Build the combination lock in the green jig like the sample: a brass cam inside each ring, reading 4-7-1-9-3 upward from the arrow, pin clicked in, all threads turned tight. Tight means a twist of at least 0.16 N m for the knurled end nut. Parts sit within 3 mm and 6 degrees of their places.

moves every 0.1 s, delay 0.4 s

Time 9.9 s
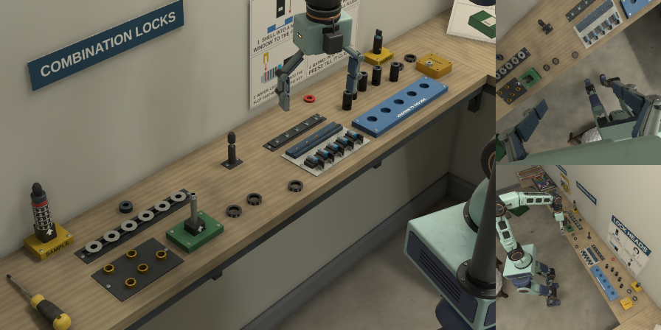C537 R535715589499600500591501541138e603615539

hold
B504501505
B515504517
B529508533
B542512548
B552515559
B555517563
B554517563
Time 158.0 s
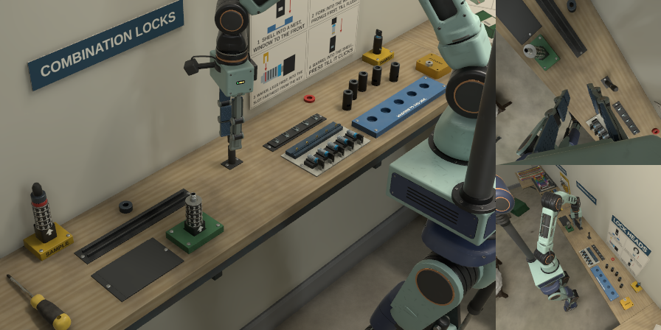C537 R494746609496600499467500594044e570626602

R524500543500513501500
R523500543500513501500
R523500543500513501500
R524500545500513500500
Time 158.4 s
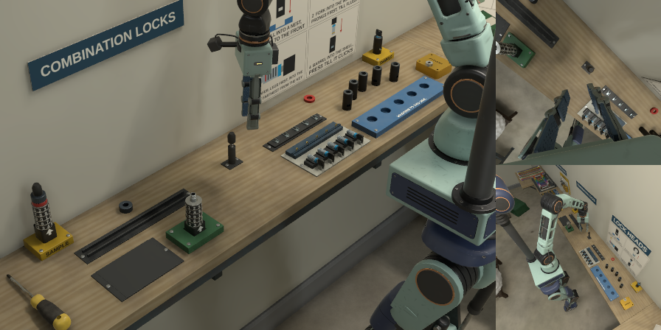C537 R505746629494600499487500599044e577624606

R523500543500513500500
R524500544501513501500
R524500545501513501500
R523500545501513501500
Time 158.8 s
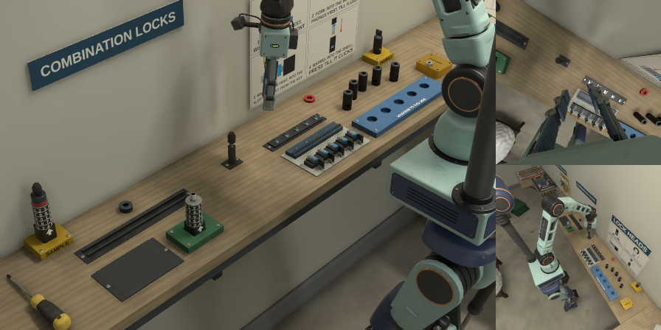C537 R516746647493600500506501600044e582623611

R523501544501513501500
R523502543501513501500
R523504543501513501500
R523510543501513501500
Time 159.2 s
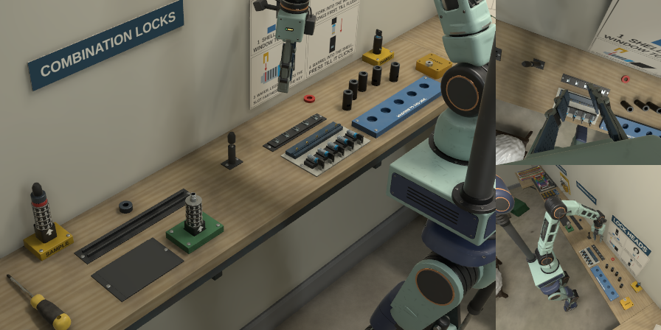C537 R527746667491600502526500597044e584624616

R522518541501514501500
R517527534501514501500
R514535527501512501500
R509538518501507501500
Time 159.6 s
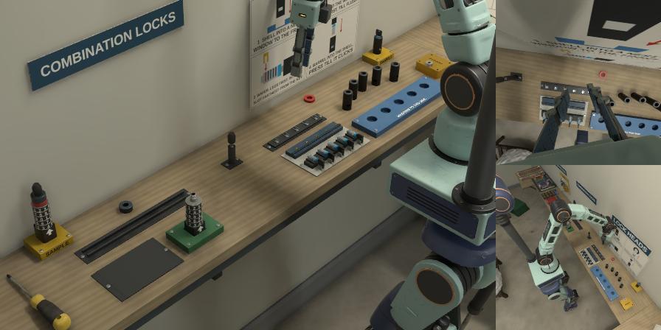C537 R537748686491599504544500590044e586627624

R505534510
R502525504
R501516501
R500509500
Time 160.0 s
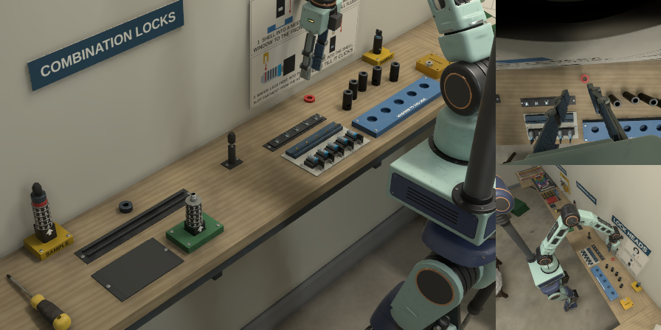C537 R544762698490599506559501581044e583634635

R500504500
hold
hold
hold
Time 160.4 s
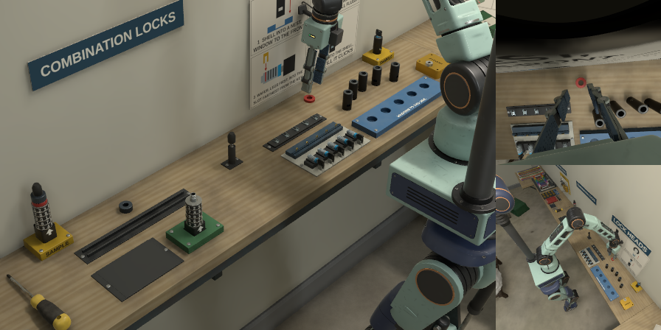C537 R545770699490599507559500581044e582638639

R500513504
R501524508
R501526507
R500518502
R500509499
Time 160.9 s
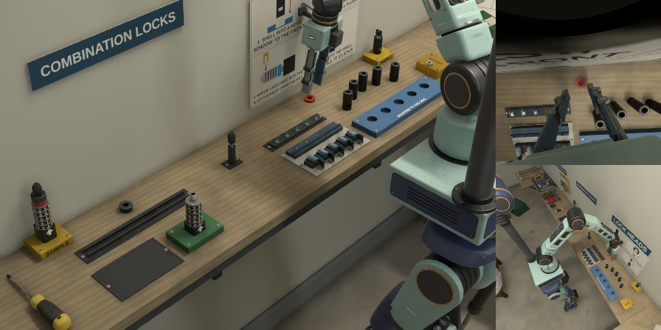C537 R545771699490599507558500581044e581640640

R500504500
hold
hold
R500500500500500500482
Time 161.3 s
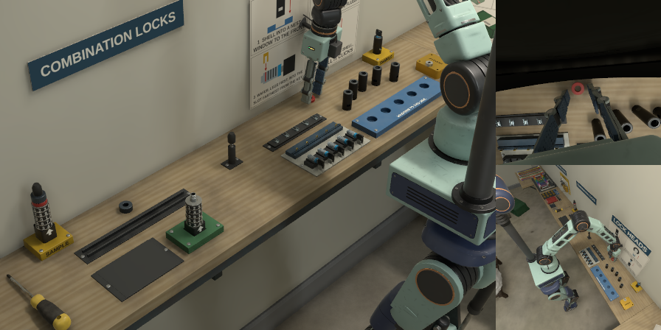C537 R545780701490599507558500581044e580645645

hold
hold
hold
hold
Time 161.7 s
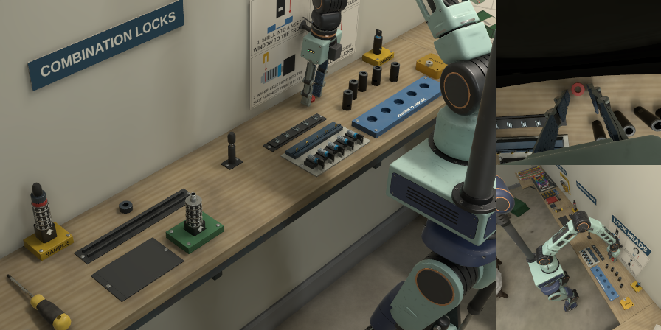C537 R545781701490599507558500581044e580645645

hold
R500492500
R500483500
R500471499500496500500
R499461498500491500500
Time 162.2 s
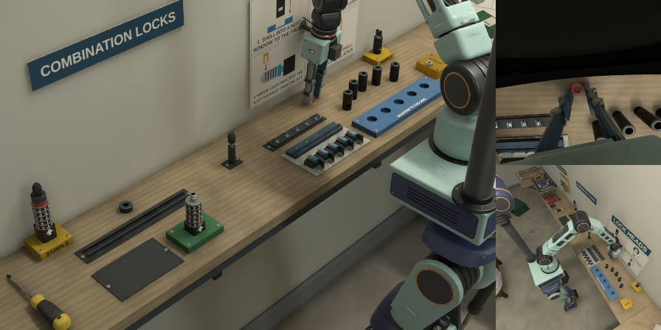C537 R545781701490599507558500581029e580645645

R497456492500489500500
R493458485500489499500
R487463476500489499500
R483470469500489500500
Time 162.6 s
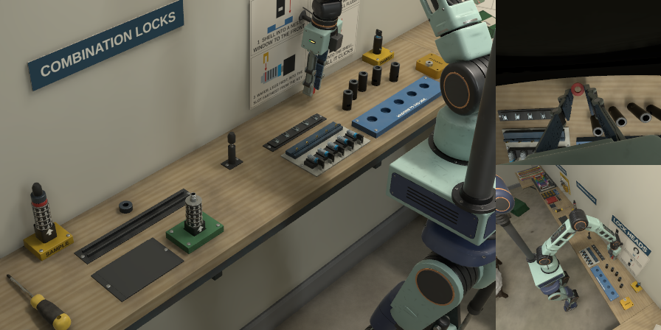C537 R545769701489599507553500585029e583639640

R481481464499489500500
R479488461499489500500
R478494459499489500500
R478497457500489500500
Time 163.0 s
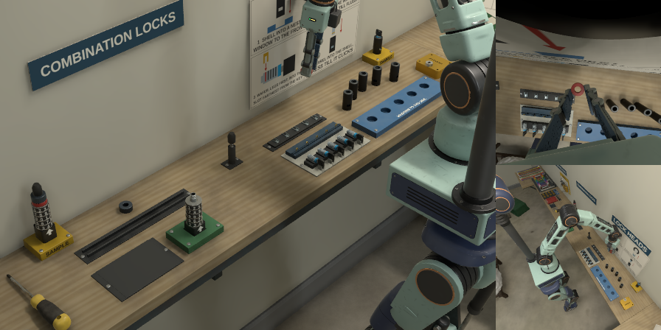C537 R540753691489599505539499592029e587630629

R479500457500489500500
R478501458500489500500
R477500458499489500500
R478500457499489500500
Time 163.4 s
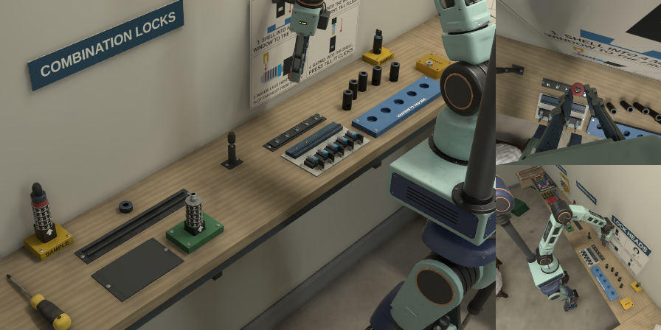C537 R530750674488599503523500597029e586625621

R478500457500488500500
R478500457500488500500
R478500459499489500500
R478500459499489500500
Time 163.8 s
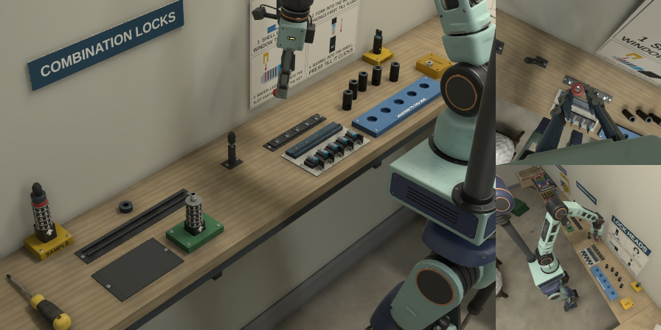C537 R520750655488599501507500600029e584624615

R478500459500490500500
R478500458500490500500
R477500457499489500500
R477500458499488501500
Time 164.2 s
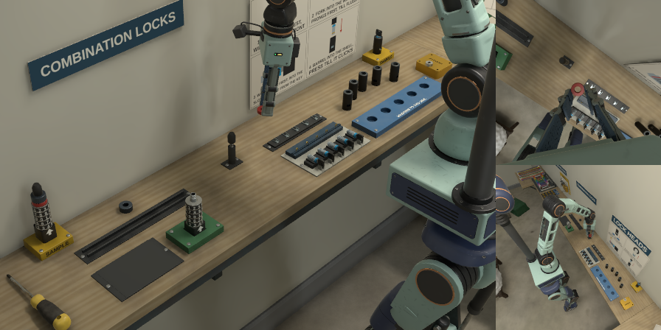C537 R510750637488599499489500599029e580623610

R478500459500489501500
R478499458500489500500
R478500458499489500500
R477501458499489501500
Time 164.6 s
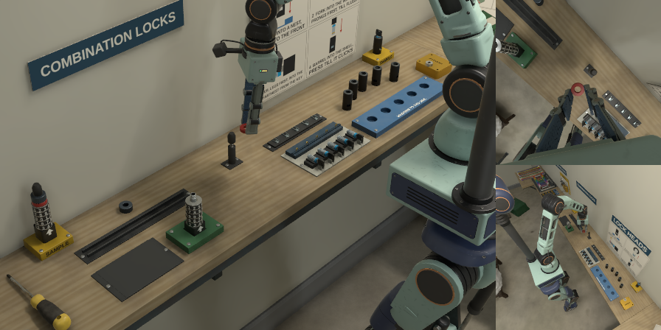C537 R500750618489599497473500596029e575624606

R478500459500489501500
R478500458500489500500
R478500458500489500500
R478500459499489501500
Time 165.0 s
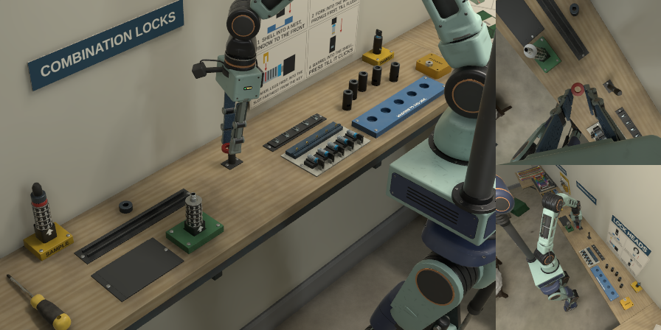C537 R490750600489599495457500591029e568627603

R480500462499489501500
R483501469500490500500
R488502479500491500500
R493503488500492501500
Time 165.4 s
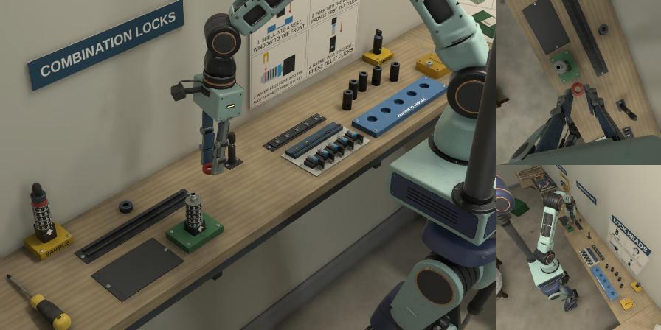C537 R480750582490599493443500582029e560632598

R498503496499495501500
R500502498
R500501500500499500500
hold
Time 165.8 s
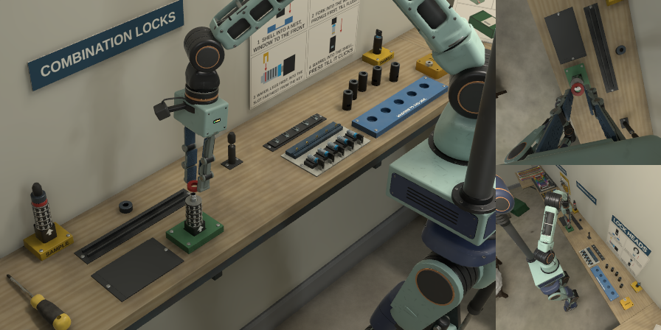C537 R475751572491599492432500573029e555636596

hold
R500503500
R500506500
R500508500
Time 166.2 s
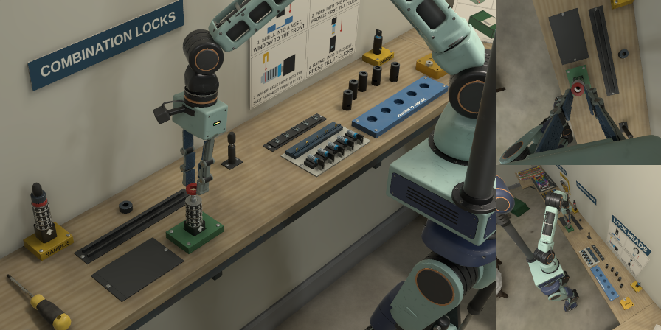C537 R474751572491599492430500572029e554636596

R500508500
R500507500
R500506500
R500505500
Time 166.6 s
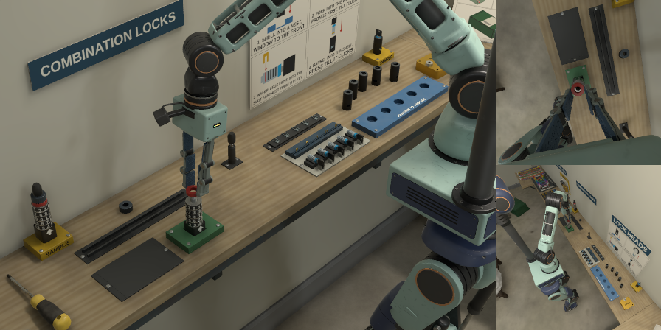C537 R474753572491599492430500572029e553637596

R500505500
R500504500
hold
R500501500
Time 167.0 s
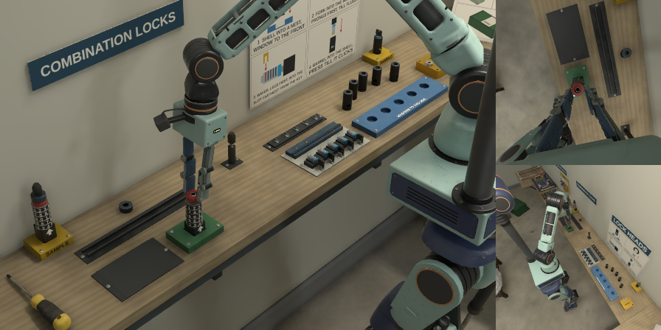C537 R474756572491599492430500572029e552638596

R500500500500500500511
hold
R500500500
hold
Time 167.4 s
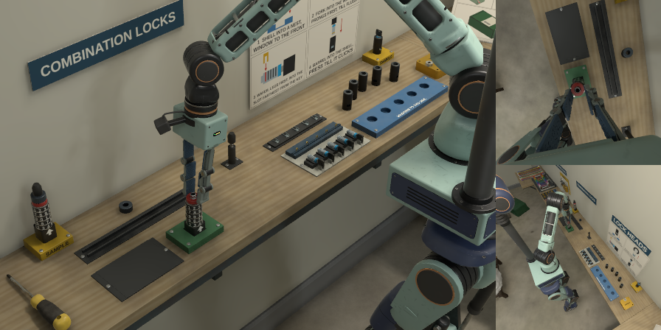C537 R474757572491599492430500572029e552638596

hold
hold
R500489500
R498479499500501500503
R491477497500507500500
